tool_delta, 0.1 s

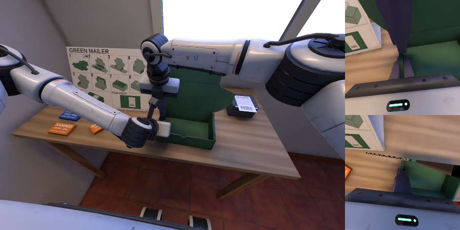R -43 360 352, 0 100 8, 98 2 -20, 0. L -50 422 345, 15 71 69, 98 -1 -20, 10. Base. Head 8 47. Camera 1246, 0 73 69, 100 0 0

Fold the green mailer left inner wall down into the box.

R502501518508501501500 L500501502501500501515 B500500500
